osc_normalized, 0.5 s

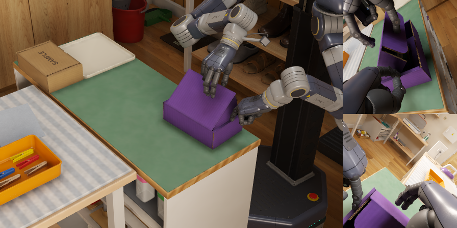R 472 140 983, 18 6 -98, 93 31 18, 52, tips 15 12 124, 24 80 125, 6 80 125, -10 40 66, -21 39 59. L 448 277 915, 0 0 -100, -47 88 0, 0, tips 33 -78 94, 29 -111 121, 5 -41 63, -10 -38 59, -22 -37 55. Base. Camera 1424 1235 1954, -47 -65 -59, -82 57 1

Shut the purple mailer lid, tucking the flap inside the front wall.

[-0.068, -0.012, -0.233, 0.124, -0.377, 0.003, 0.23, -0.009, 0.013, 0.000, 0.000, 0.000, 0.000, 0.000, 0.000, 0.000, 0.000, 0.000, 0.000, 0.000, 0.000, 0.000, 0.000, 0.000, 0.000, 0.000, 0.000, 0.000, 1.00, 0.000, 0.000, 0.000, 0.000, 0.000, 0.000, 0.000, 0.000, 0.000, 0.000, 0.000, 0.000, 0.000, 0.000, 0.000, 0.000, 0.000, 0.000]
